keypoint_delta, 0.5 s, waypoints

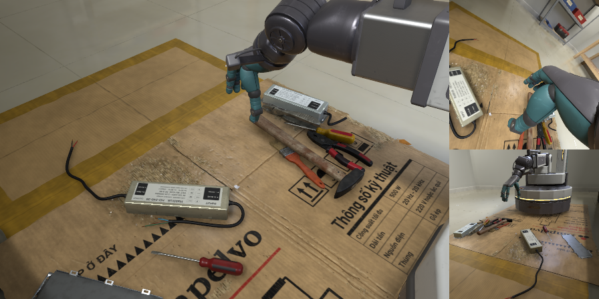R 33 400 565, -3 100 0, -39 -1 92, 85, tips 15 -2 122, 21 97 121, 4 98 123, -13 98 120, -28 97 101. Camera 655, 0 68 73, 100 0 0

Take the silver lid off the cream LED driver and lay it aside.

R559440523526501508484501495i500501500m500500500l500500500
